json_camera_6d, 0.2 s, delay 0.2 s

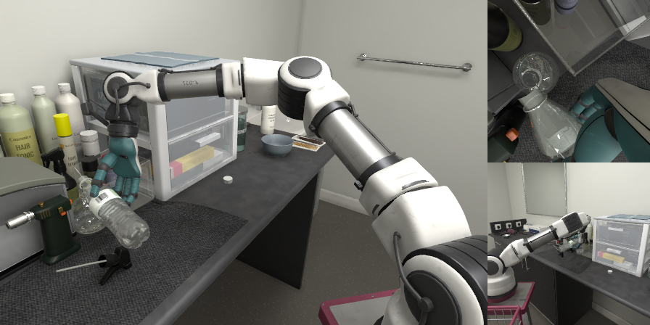R -298 77 663, -23 83 -52, 17 55 81, 48, tips 15 16 124, 20 78 125, 4 80 125, -13 77 122. Camera 479, 4 -90 -43
{"arm": {"position": [-0.298, 0.077, 0.663], "rotation": [-0.959, -0.098, 0.267, 0.170, 0.555, 0.814], "gripper": 0.048, "thumb": [0.015, 0.016, 0.124], "index": [0.020, 0.078, 0.125], "middle": [0.004, 0.080, 0.125], "ring": [-0.013, 0.077, 0.122]}}

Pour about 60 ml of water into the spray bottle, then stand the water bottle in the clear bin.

{"arm": {"position": [-0.298, 0.076, 0.661], "rotation": [-0.944, -0.036, 0.328, 0.253, 0.560, 0.789], "gripper": 0.034, "thumb": [0.018, 0.050, 0.115], "index": [0.020, 0.058, 0.121], "middle": [0.004, 0.067, 0.122], "ring": [-0.012, 0.071, 0.121]}}
